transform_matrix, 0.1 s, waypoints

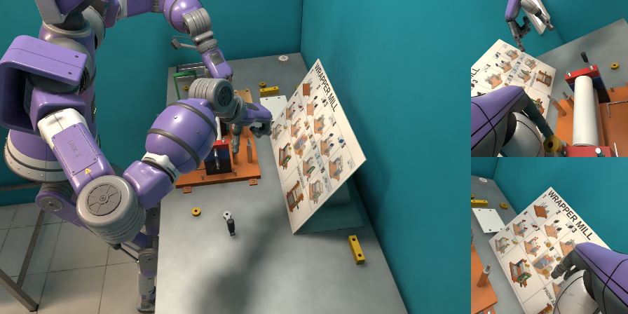R 466 -180 233, 0 0 -100, 86 50 1, 61, tips 15 -6 125, 15 99 126, 6 43 74, -10 40 66. L 392 93 176, 0 -1 -100, -50 86 -1, 10, tips 15 -29 124, 15 -63 125, 6 -45 63, -10 -42 56. Base. Camera 408 -871 878, 1 70 -71, 99 -9 -7
right matrix: -0.504 0.864 0.005 0.466 0.864 0.504 0.002 -0.180 0.000 0.005 -1.000 0.233; gripper: 0.061; thumb: 0.015 -0.006 0.125; index: 0.015 0.099 0.126; middle: 0.006 0.043 0.074; ring: -0.010 0.040 0.066
left matrix: -0.865 -0.502 -0.002 0.392 -0.502 0.865 -0.011 0.093 0.007 -0.009 -1.000 0.176; gripper: 0.010; thumb: 0.015 -0.029 0.124; index: 0.015 -0.063 0.125; middle: 0.006 -0.045 0.063; ring: -0.010 -0.042 0.056
base: 0.000 0.000 0.000

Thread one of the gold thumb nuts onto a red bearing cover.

right matrix: -0.500 0.866 0.005 0.466 0.866 0.500 0.001 -0.180 -0.002 0.005 -1.000 0.232; thumb: 0.015 -0.005 0.125
left matrix: -0.864 -0.504 0.003 0.390 -0.504 0.864 -0.014 0.093 0.005 -0.014 -1.000 0.174; gripper: 0.000; thumb: 0.017 -0.045 0.119; index: 0.017 -0.049 0.120; ring: -0.010 -0.042 0.057
base: 0.000 0.000 -0.001
